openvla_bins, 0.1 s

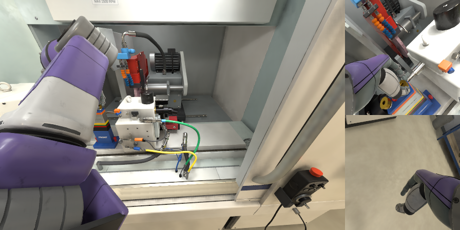R 331 838 197, -32 93 15, 90 25 34, 13, tips 14 27 125, 15 67 125, 6 44 74, -10 40 66. L -393 -52 617, 0 85 52, -22 51 -83, 16, tips 18 -31 124, 23 -60 125, 5 -63 124, -11 -43 55. Base. Head 37 31. Camera 1457, 0 -85 -52

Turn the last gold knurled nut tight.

128 128 128 128 128 128 36 128 128 128 128 128 128 128 128 128 128 128 128 128 128 128 128 128 128 3 128 128 128 128 128 128 128 128 128 128 128 128 128 128 128 128 128
